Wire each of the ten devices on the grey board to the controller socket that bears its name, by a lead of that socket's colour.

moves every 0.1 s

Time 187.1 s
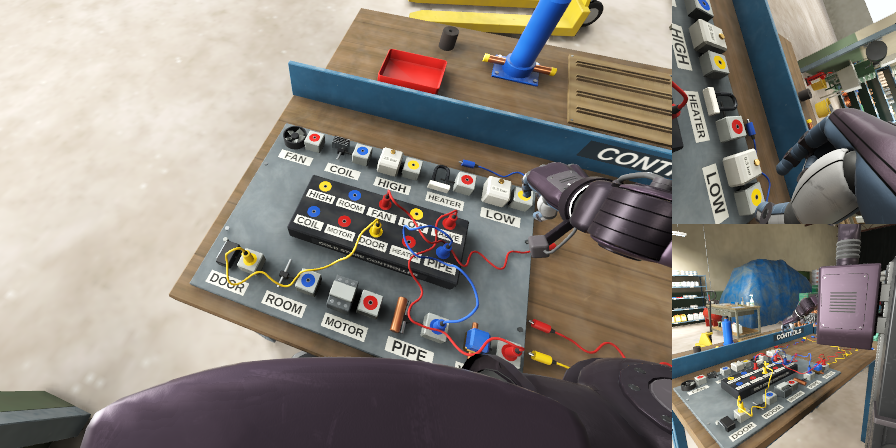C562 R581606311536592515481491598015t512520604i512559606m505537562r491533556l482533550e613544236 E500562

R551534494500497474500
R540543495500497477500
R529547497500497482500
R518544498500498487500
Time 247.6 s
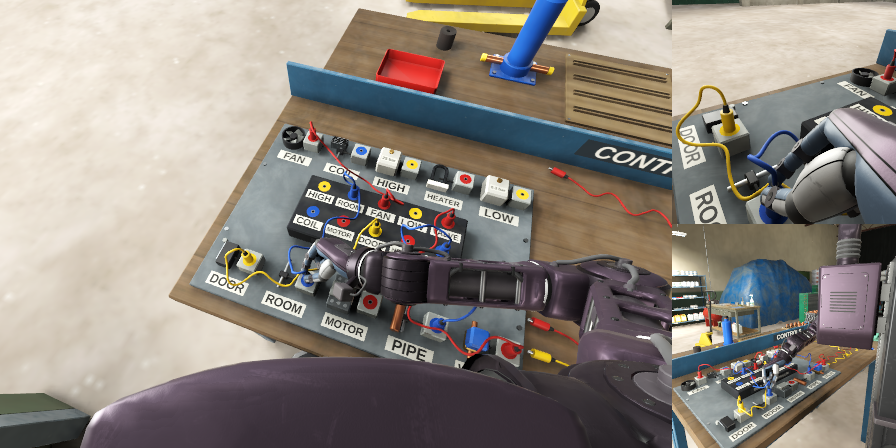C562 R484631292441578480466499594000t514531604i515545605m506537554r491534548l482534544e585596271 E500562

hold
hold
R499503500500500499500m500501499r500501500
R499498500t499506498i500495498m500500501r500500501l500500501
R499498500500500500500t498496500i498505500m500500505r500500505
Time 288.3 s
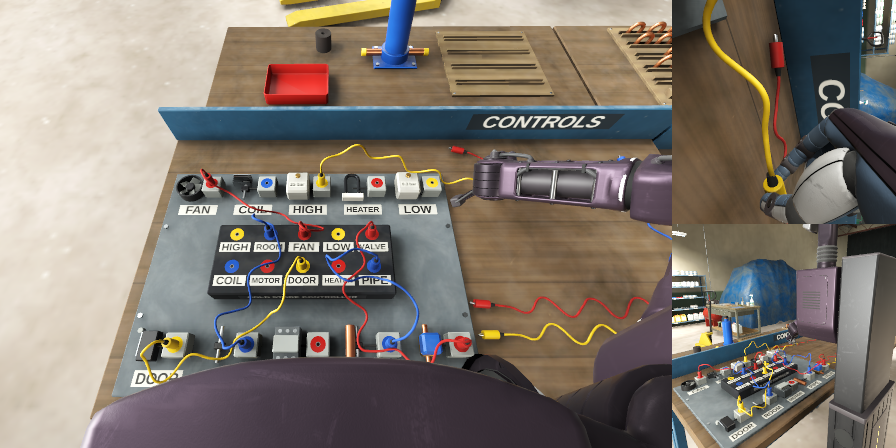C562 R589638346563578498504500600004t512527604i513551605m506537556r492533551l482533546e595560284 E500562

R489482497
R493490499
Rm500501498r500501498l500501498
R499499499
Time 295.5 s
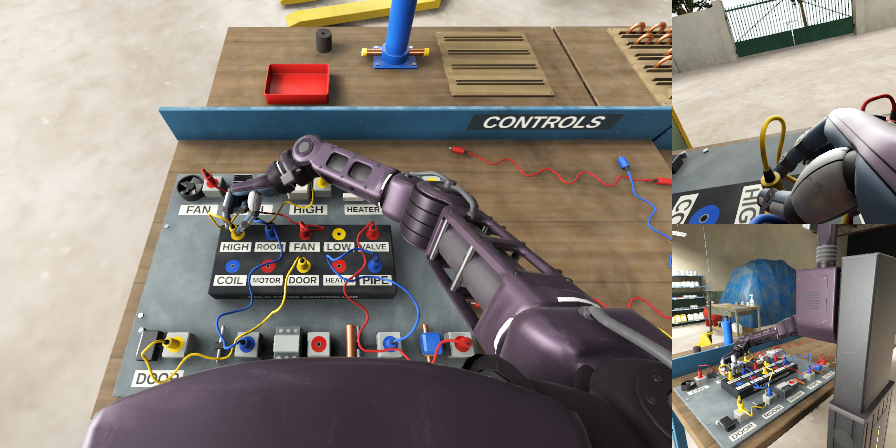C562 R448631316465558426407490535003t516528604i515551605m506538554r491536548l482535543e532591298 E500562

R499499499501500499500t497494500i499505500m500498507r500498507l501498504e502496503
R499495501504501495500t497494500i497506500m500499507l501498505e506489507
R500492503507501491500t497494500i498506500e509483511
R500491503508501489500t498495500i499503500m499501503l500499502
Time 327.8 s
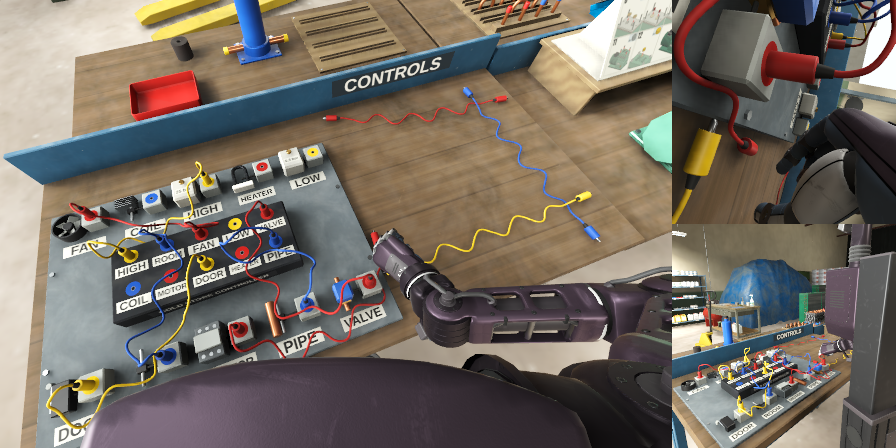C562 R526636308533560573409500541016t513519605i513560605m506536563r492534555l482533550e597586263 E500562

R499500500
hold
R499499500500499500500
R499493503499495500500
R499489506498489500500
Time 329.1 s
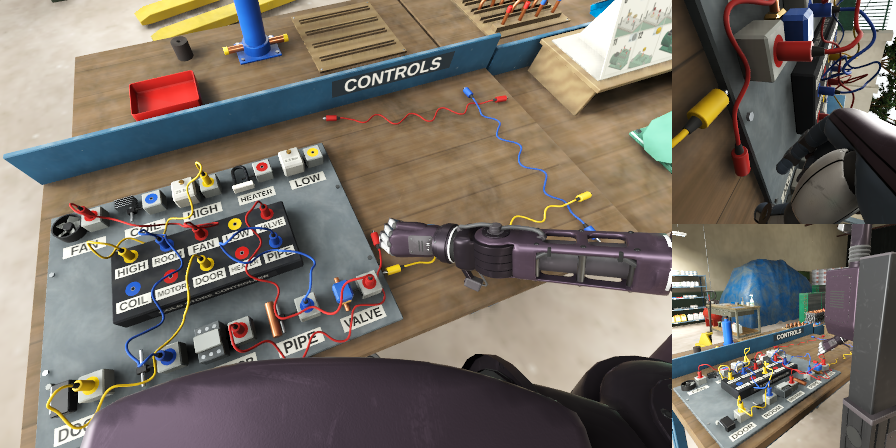C562 R526635314485570570402500479016t513519605i513560605m506536563r492534555l482533550e604567266 E500562

hold
hold
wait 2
R492504499498500499500t500503500i500497500
R486509499496500499500t500508499i500493499m500500498r500500499l500500499
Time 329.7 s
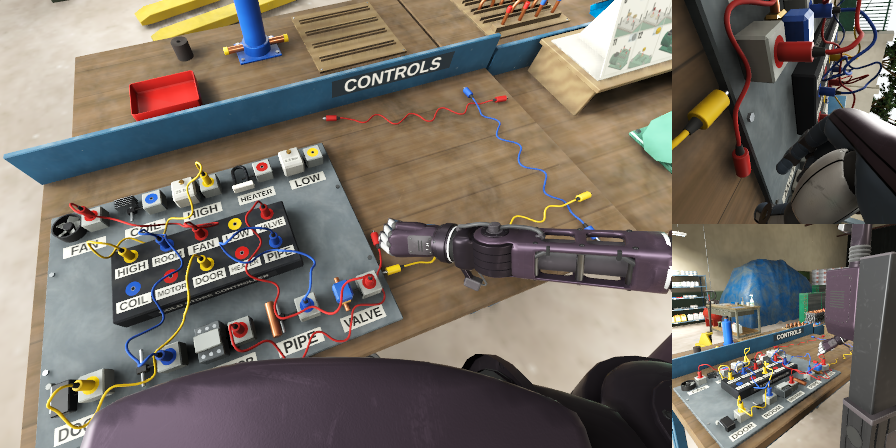C562 R525636313485570569402500479016t513519605i513559605m506536563r492534555l482533550e604567267 E500562

R483513501494500499500t500503500i500498500m499500500r500500501l500500499
R485516501494501498500t500507499i500494499m500500499r500500499
R490515501t500498500i500501500m500500501r500500501l500500501
R496514501l500500501
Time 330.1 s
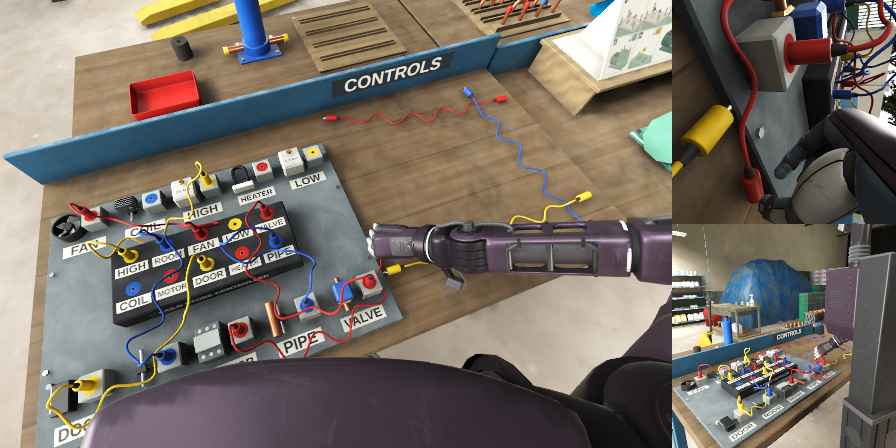C562 R519642314487575565402501480007t513526604i513554605m505536562r492533555l482533549e599570274 E500562

R506508502
R514503504
R515502504
R511505502
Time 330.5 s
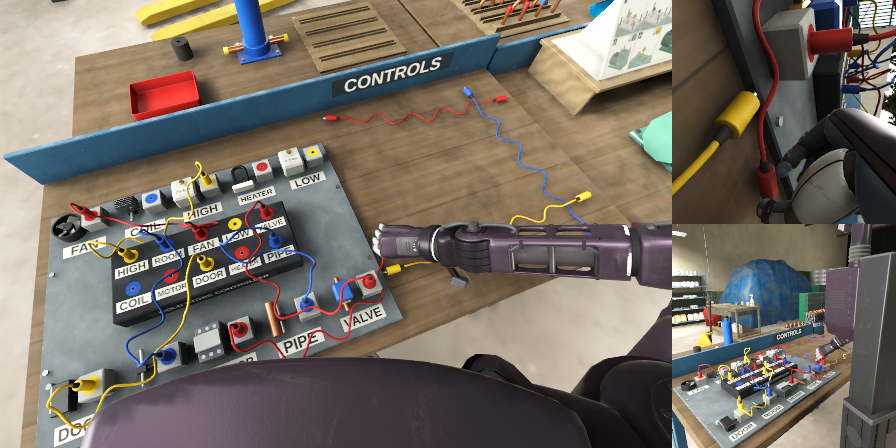C562 R523645315487575565402500480011t513522604i513556605m505536562r492533556l482533550e600571272 E500562

R506506501
R503505500t500497500i500503500
R499496498
R497485496
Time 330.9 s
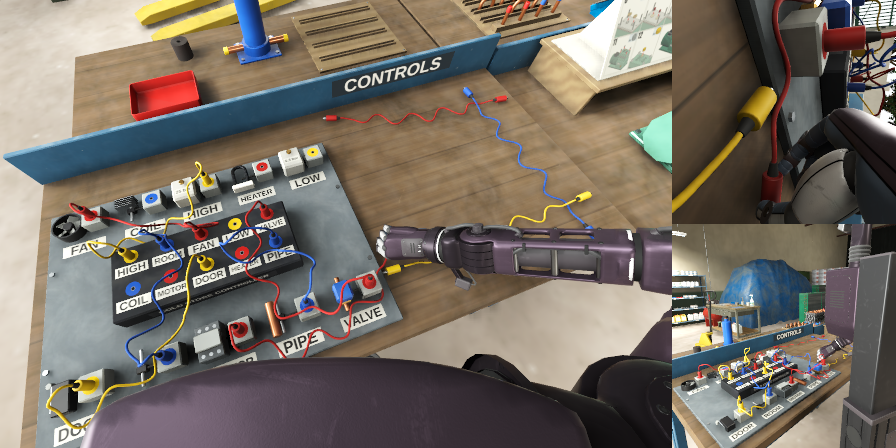C562 R525646315487575564402500480014t513520604i513558605m505536562r492533556l482533550e601571270 E500562

R496478495
R496476494
R496479495
R497484496
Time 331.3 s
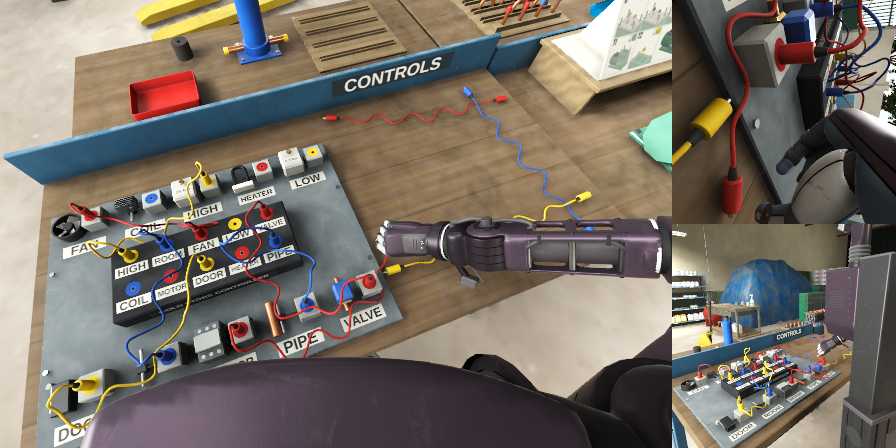C562 R524637313487575565402500480016t513519604i513559605m505536562r492533556l482533550e602564271 E500562

R498492498
R499497499
hold
hold
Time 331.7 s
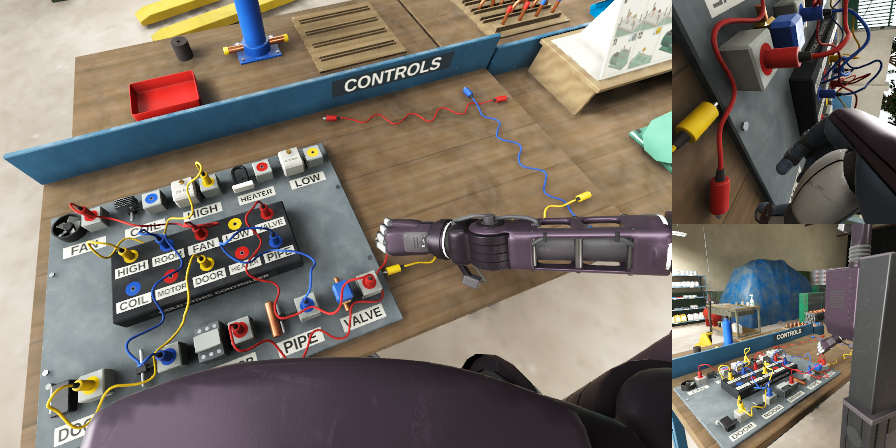C562 R524635313487575564402500480016t513519604i513559605m505536562r492533556l482533550e603563271 E500562

R499494499501505500500e502500496
R499489498503513500500e504505490
R498492496506522500500e501520486
R498500496508528500500e496532489
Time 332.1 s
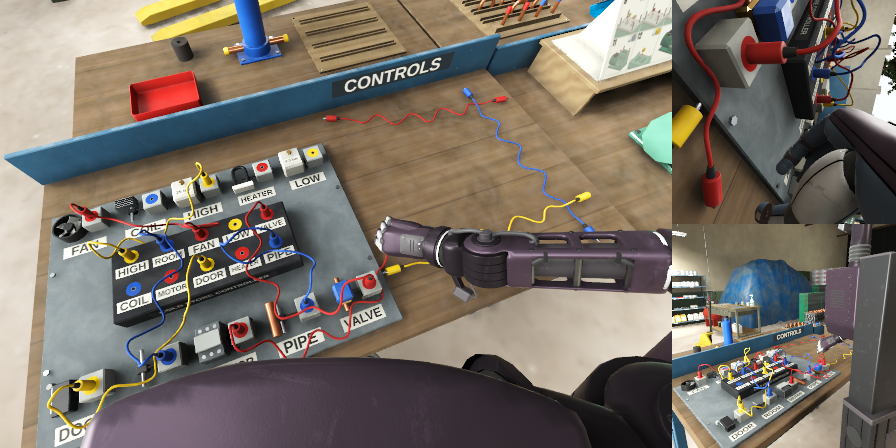C562 R524632312502572570400501502016t513519604i513559605m505536562r492533556l482533550e603566268 E500562

R498506498507523501500
R498509499504515501500
R499508500502507500500
hold
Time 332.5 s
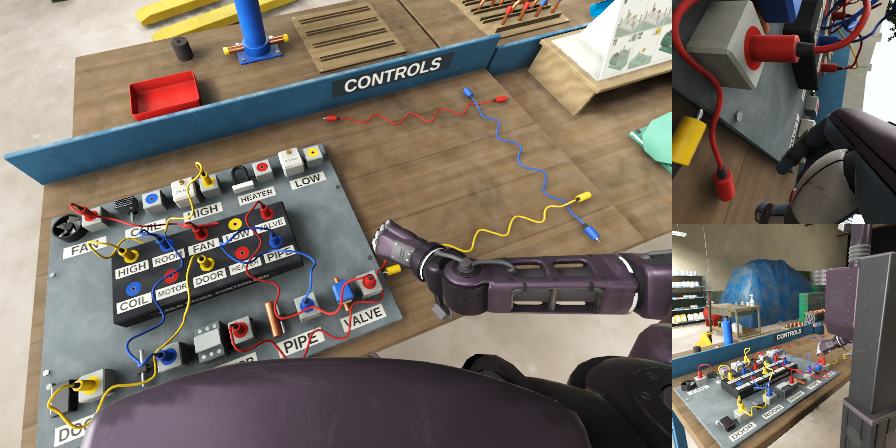C562 R525635312516568572402500521016t513519604i513559605m505536562r492533556l482533550e601576267 E500562

hold
hold
hold
R499508501
R499517503
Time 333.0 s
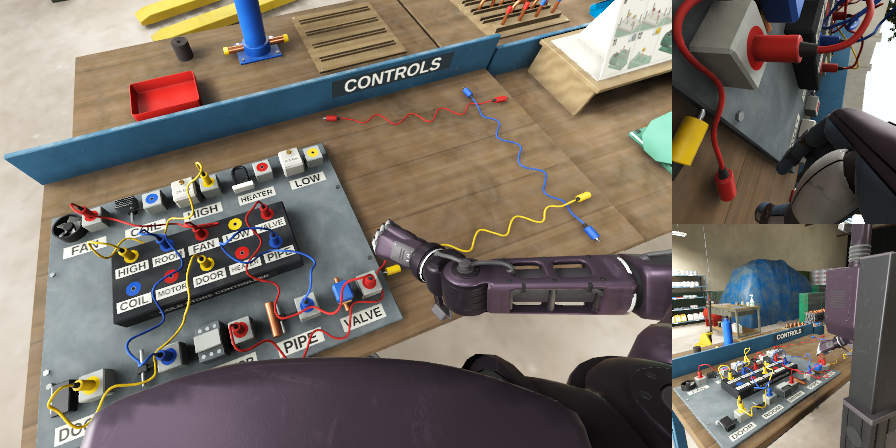C562 R525636312515568572402500521016t513519604i513559605m505536562r492533556l482533550e600577267 E500562

R500522505
R500522505
R500519504
R500515503
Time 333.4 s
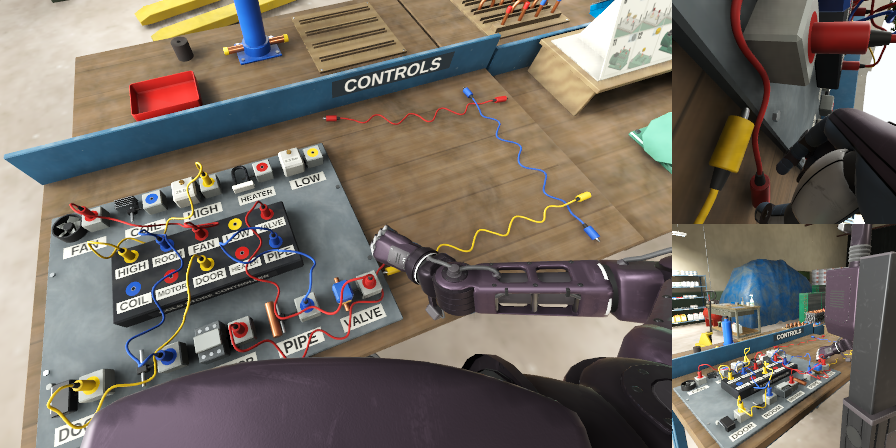C562 R525645314515568572402500521016t513519604i513559605m505536562r492533556l482533550e598581267 E500562

R500508501
hold
hold
R499500500t500504500i500497500
hold
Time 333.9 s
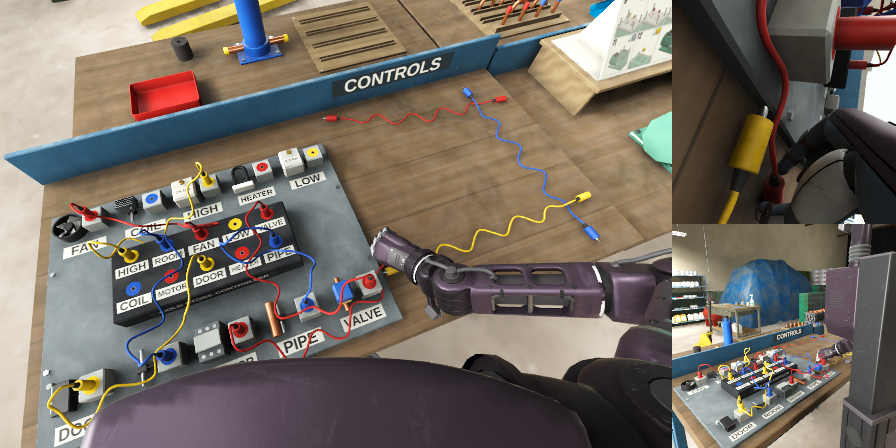C562 R525647314515568572402500521014t513521604i513558605m505536562r492533556l482533550e597582267 E500562

Rt500504500i500497500
Rt500503500i500497500
Rt500503500i500497500
Rt500503500i500497500
Rt500503500i500496500
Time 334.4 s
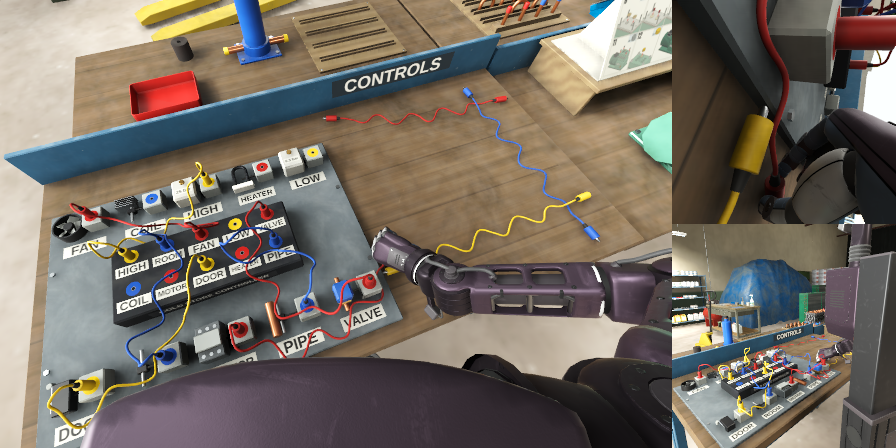C562 R525647314515568572402500521007t513525604i513554605m505536562r492533556l482533550e597582267 E500562

Rt500503500
Rt500503500i500496500
Rt500502499i500498499
Rt501506498i501494498m500500498r500500498l500500498
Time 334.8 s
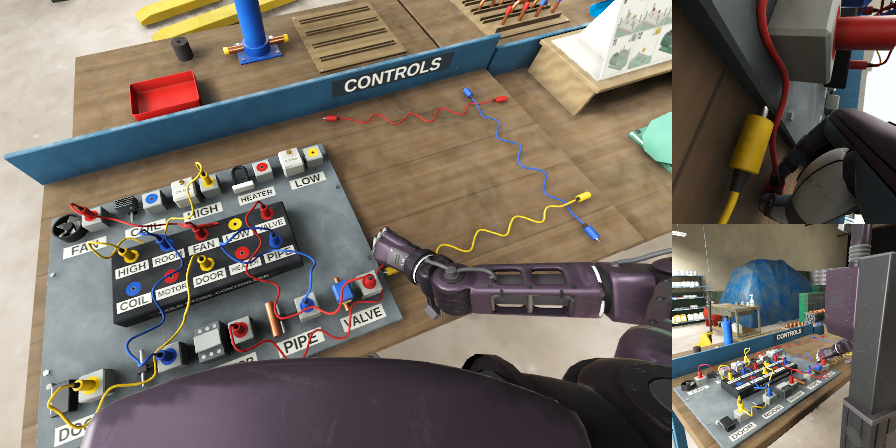C562 R525647314515568572402500521005t513526604i513552605m505536562r492533556l482533550e597582267 E500562

Rt501511496i502490496m500500497
R499498500r500500497l501500498
R499491500i501490497m500500497l501501498
R498483500t501510497m500500497r500500498
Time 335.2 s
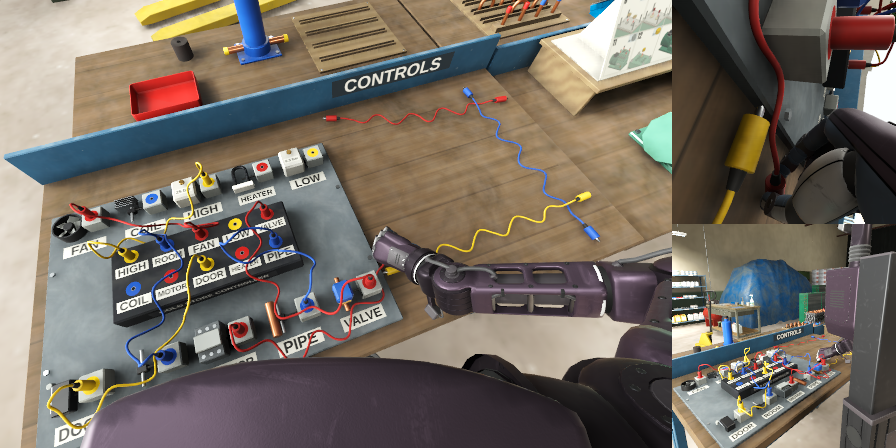C562 R525646314515568572402500521003t513528604i514551605m506537559r492533553l483533548e598581267 E500562

R493476499r500500498l500500498
R489472497m500500497r500500498l500500498
R488475497e499491510
R489482498m500500497r500500498l500500498
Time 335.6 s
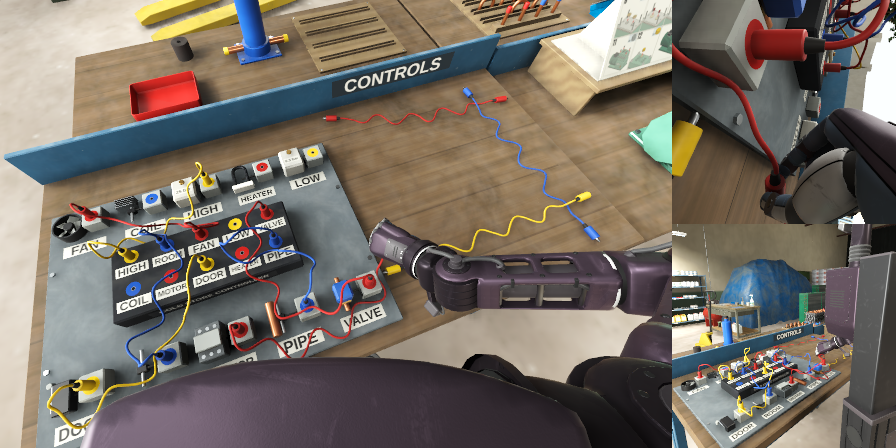C562 R522636313515568572402500521004t513528604i513551605m506537556r492533551l482534546e598578269 E500562

R493491499
hold
Rm500501498r499501498l500501499
hold
R499499500
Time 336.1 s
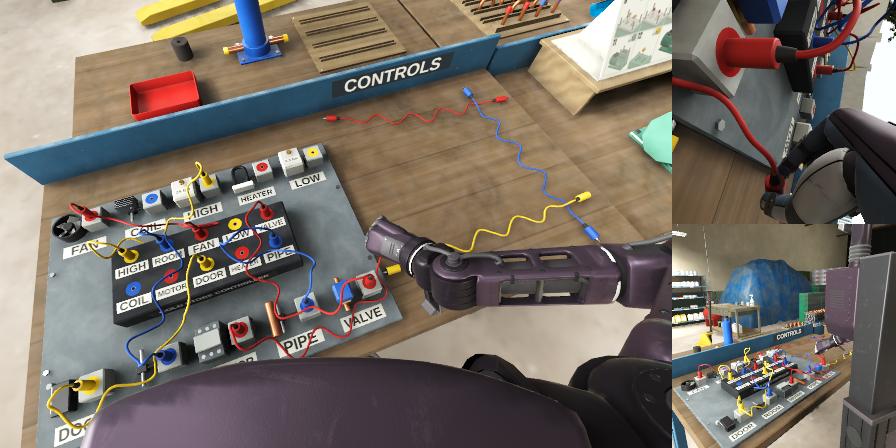C562 R520633313515568572402500521004t513528604i513551605m506538553r491534548l482534544e598577271 E500562

R499493499496500500500
R501485499492500501500
R503474500487501503500
R505465500483502504500
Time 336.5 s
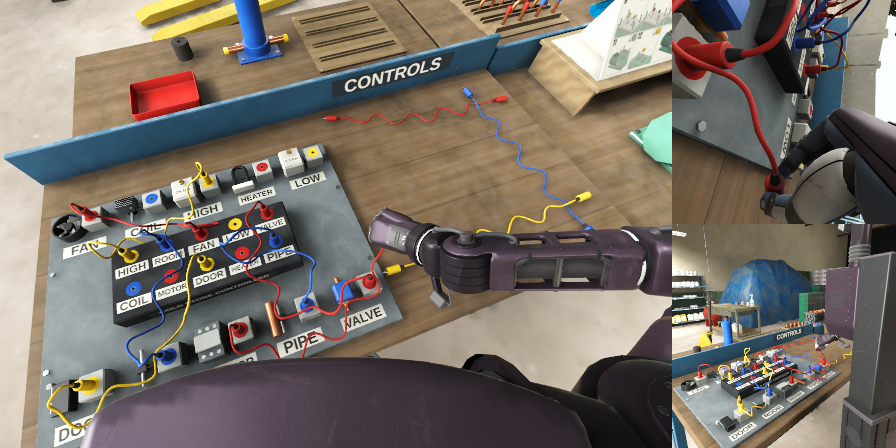C562 R521626313514577562402500522004t513528604i513551605m506538553r491534548l482534544e600571272 E500562

R506458498480502504500
R507454497478503505500
R505451497478503505500
R501450497477504505500
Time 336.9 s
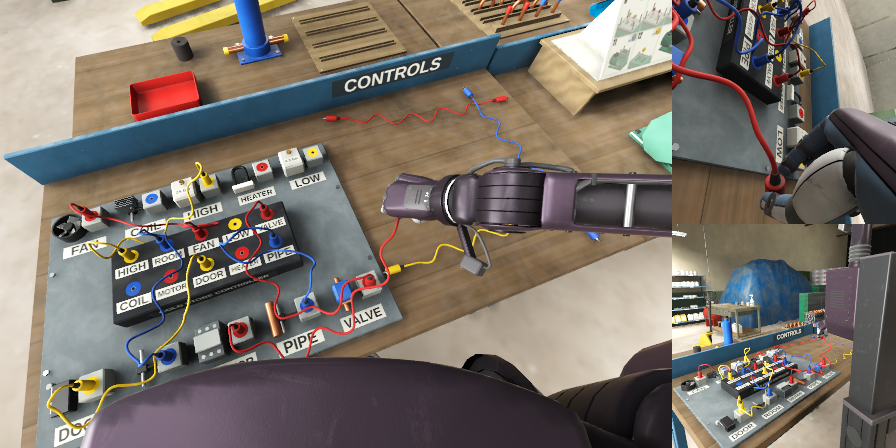C562 R524608311510593536403500526004t513528604i513551605m506538553r491534548l482534544e604554272 E500562

R491450494476505506500
R480452491475505506500e490467516
R465462489475505506500e480470529
R452472487475506506500r500501499l500501499e469477539
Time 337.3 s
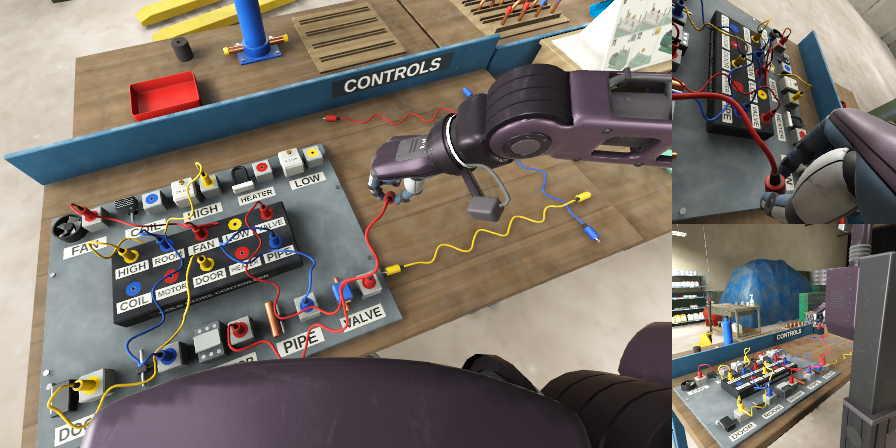C562 R514590306502600502405501532004t513528604i513551605m506538553r491534548l482535544e600540279 E500562

R444482485475507505500
R440488485477507505500
R438494486479507505500
R438498487481506505500
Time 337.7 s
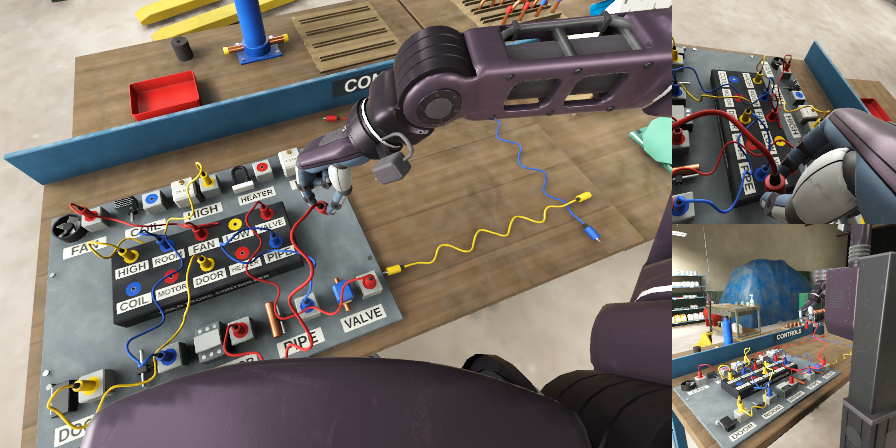C562 R489586299494595470409507540004t513528604i513551605m506538553r491535547l482535543e582536296 E500562

R438503488483506506500e448508531
R437507490486506506500e447511527
R437511492488505505500e446514523
R438513493490504506500e446516517
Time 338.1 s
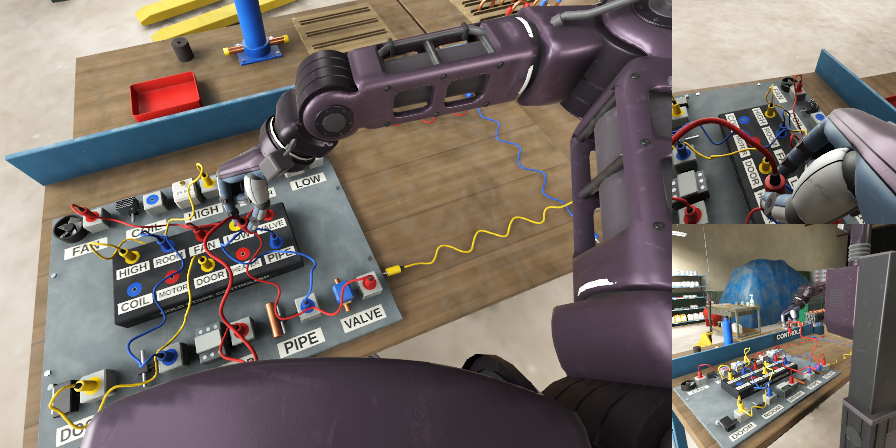C562 R463589295485586452411510545004t513528604i513551605m506538553r491535547l482535543e560540309 E500562

R438515493492504506500e447520513
R438515494494503506500e447522509
R439517494496503507500
R442523495497502506500
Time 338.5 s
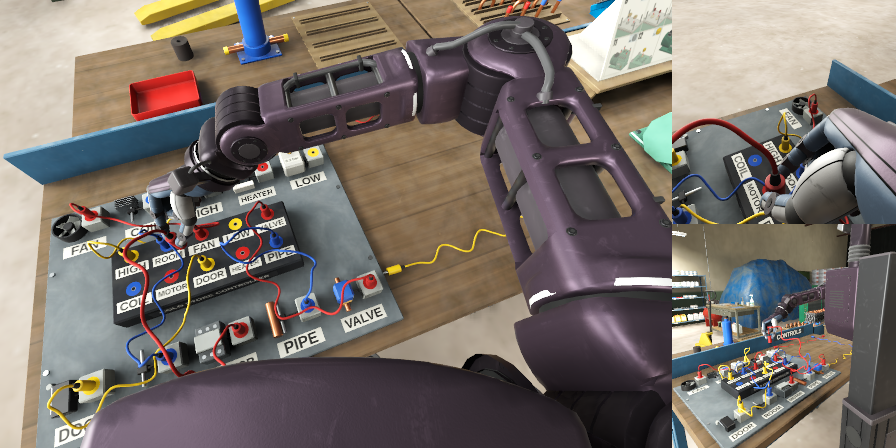C562 R438595293476580445412507548004t513528604i513551605m506538553r491535547l482535543e538548313 E500562

R451528497499502506500e460536495
R459537499500501506500e469553489
R470543501500501506500e479564483
R480546503500501505500e487565477
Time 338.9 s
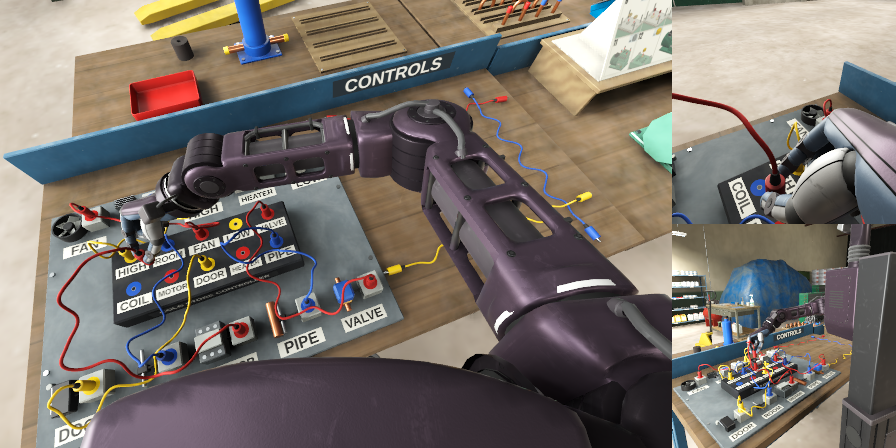C562 R422609292470577443412501548004t513528604i513551605m506538553r491535547l482535543e524568309 E500562

R489544503e493554477
R494539503501500502500e495535483
R497528503e497519490
R499516502
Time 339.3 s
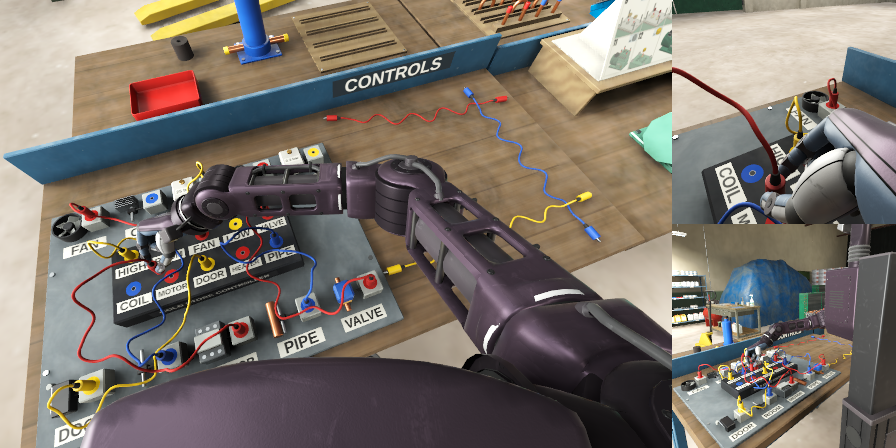C562 R419623294468576443412499548004t513528604i513551605m506538553r491535547l482535543e521583302 E500562

R500507500
hold
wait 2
R500500500
R499501500
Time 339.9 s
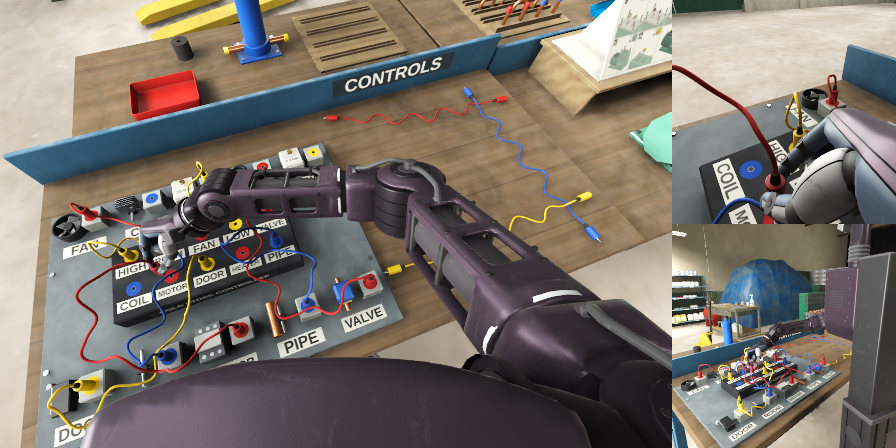C562 R420624294468576444412499548004t513528604i513551605m506538553r491535547l482535543e520584301 E500562

R496503503
R492506506501500500500
R493508505
R497510502502500500500
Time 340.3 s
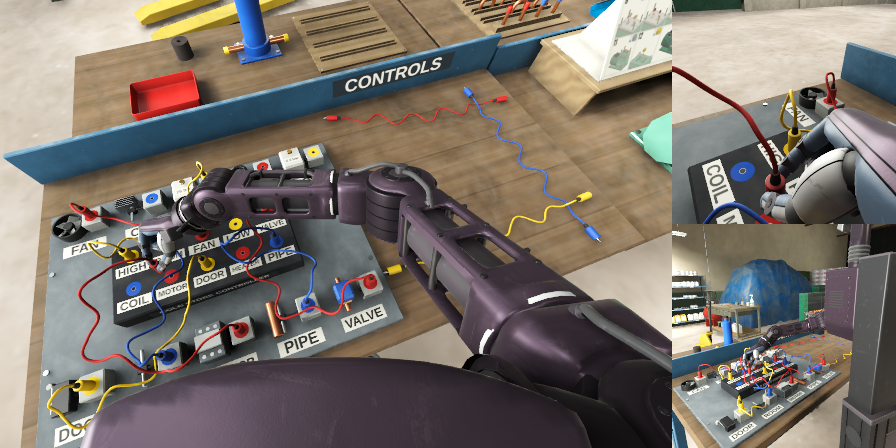C562 R417627296468577444412499548004t513528604i513551605m506538553r491535547l482535543e518585300 E500562

R501509498
R505506496e506507497
R508502494501500500500e510509497
R509501493e511508497
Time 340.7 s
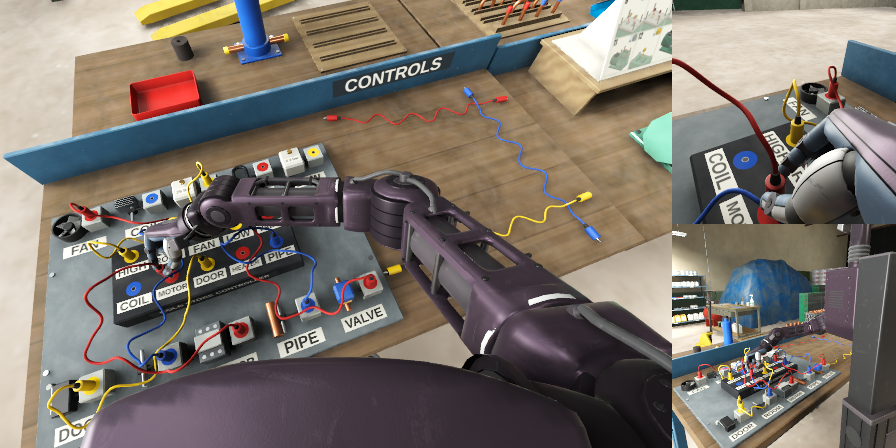C562 R419629294468578446412497548004t513528604i513551605m506538553r491535547l482535543e519588299 E500562

R509500493
R508500493
hold
R500500500
